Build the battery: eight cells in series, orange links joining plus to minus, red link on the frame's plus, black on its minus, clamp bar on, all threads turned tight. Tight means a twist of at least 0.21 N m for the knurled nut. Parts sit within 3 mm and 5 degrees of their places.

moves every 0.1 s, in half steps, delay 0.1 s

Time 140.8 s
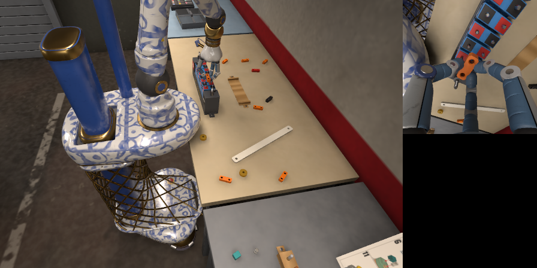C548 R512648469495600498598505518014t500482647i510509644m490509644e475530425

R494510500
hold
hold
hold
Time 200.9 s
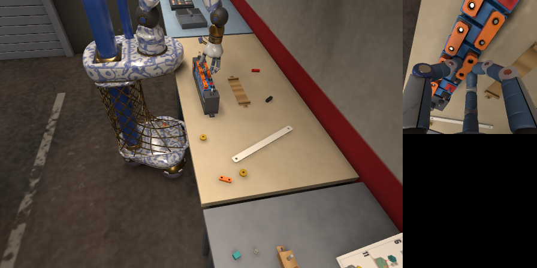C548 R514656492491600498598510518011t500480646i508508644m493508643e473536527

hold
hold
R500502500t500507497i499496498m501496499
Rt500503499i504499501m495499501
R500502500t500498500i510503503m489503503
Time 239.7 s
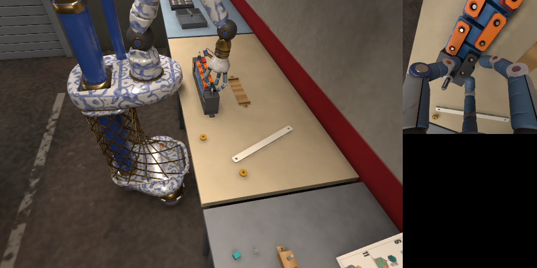C548 R519655464489599500598510519033t500476647i522512647m479512647e472535481

R500474500
R500486500i498499500
hold
hold
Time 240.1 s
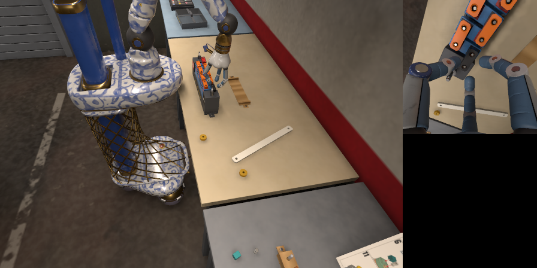C548 R519651464489599500598510519031t500476647i520512647m479512647e469533482

hold
Rt500492503i507504503m493504503
Rt500473506i524514505m477514505
Rt500459503i538522502m461523502
Rt500453497i541523497m460524497
Rt500469495i529517495m471517495
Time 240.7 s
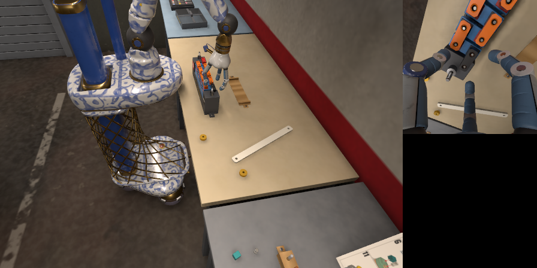C548 R519651464489599500598511519082t500450652i542524652m458524652e469533482

Rt500483495
Rm494503498
Rt500497499i502501499
Rt500499500
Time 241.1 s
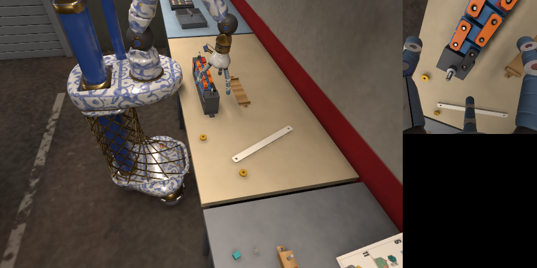C548 R519651464489599500598511519142t500418647i570541647m430541647e469533482

R500498500t500506500i498499499m502499499
R501486498t500513500i493496499m507496499
R504474495500502500500t500512500i490494500m510495500
R512462487501506498500t500509500i490494500m510495500
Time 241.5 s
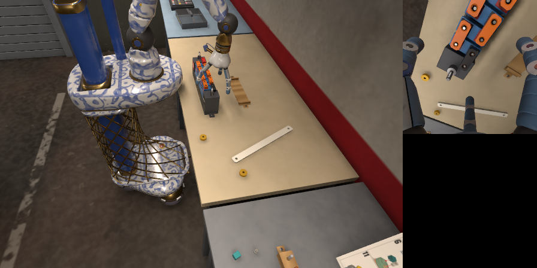C548 R519649464489599500598511519138t500424647i567539647m433539647e468533482

R522458475499514498500t500506500i490494500m510494500
R538470457496524499500t500505500i490494500m509494500
R551490440496532499500t500505500i490494500m509494500
R564514427497540497500t500506500i490494500m509494500
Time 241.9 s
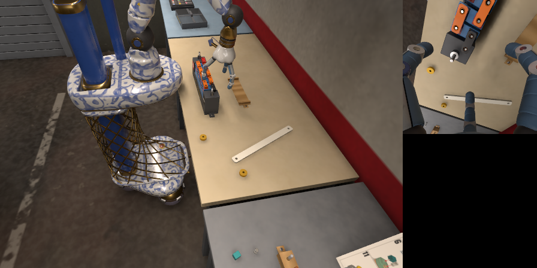C548 R524642458491600500599509508111t500435647i554531647m445532647e468533481

R570530421497544495500t500507500i490494500m510495500
R572540419497546495500t500508500i490494500m510495500
R573548418495546494500t500508500i490494496m510495498
R570554419496544493500t500508499i490494491m510494493
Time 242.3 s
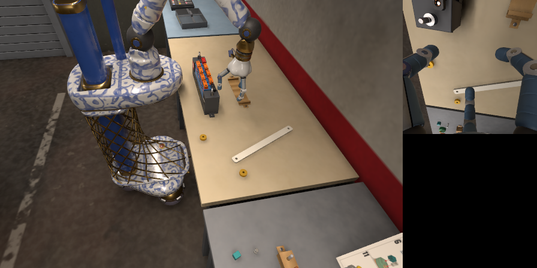C548 R539647441492600501597508475088t500443647i542524647m457525647e484541475

R567556422496544493500t500508499i490494488m510494489
R568558420497546495500t500509498i496498494m504497494
R568558420497544495500t500511493i497499495m504498494
R565554423498542493500t500512490i499500498
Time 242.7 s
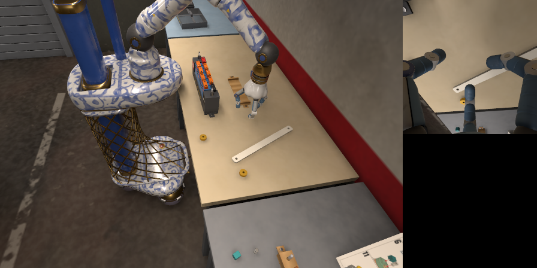C548 R554659423495600500583505444062t500454646i530517636m469518638e501557466

R561550431498538493500t500506494m502499497
R551544440497532495500t500504496
R541534454499526496500t500503497
R526522468499518496500t500502501i496498499m504498499
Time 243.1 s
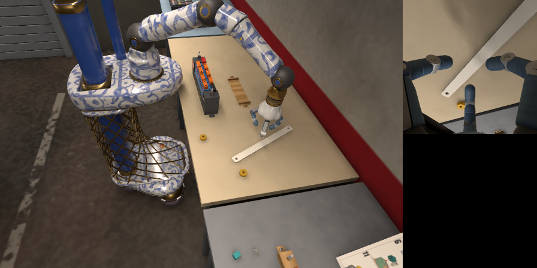C548 R567670408497600500564502423052t500465637i529517634m471517634e511577456

R515514479499512498500t500499501i500499500m500499500
R509506492t500500499
Rt500501497i502501500m498501500
Ri501501500m499501500
